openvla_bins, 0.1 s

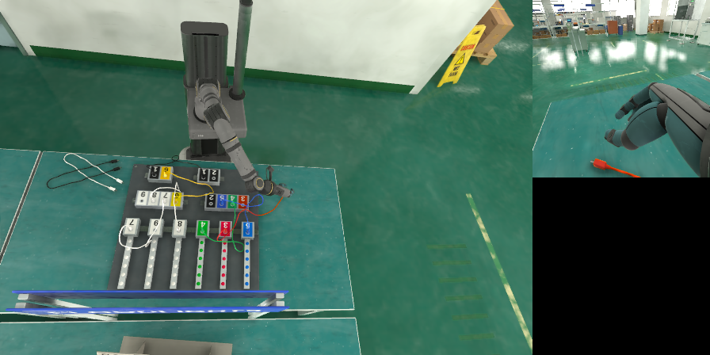R 103 48 1393, 32 -18 93, 80 58 -17, 11, tips 12 23 104, 13 56 105, 5 37 62. Base. Camera 1366, 15 -46 -88

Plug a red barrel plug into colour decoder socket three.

128 128 128 128 128 128 37 128 128 128 128 128 128 128 128 128 128 131 128
